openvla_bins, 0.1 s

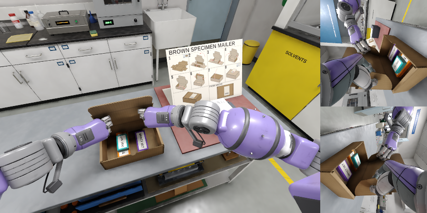R -32 39 533, -23 -7 97, -97 9 -22, 0, tips 14 41 123, 21 55 125, 4 54 124, -12 69 121. L -207 79 494, -22 -7 97, -92 33 -19, 0, tips 15 -41 122, 21 -56 124, 5 -56 123, -12 -67 121. Base. Head -17 46. Camera 561, 0 -70 -72

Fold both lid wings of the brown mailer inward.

129 134 128 140 126 130 0 128 128 128 128 128 128 128 128 128 128 128 128 129 133 129 141 125 131 0 128 128 128 128 128 128 128 129 128 128 129 127 128 128 128 128 128
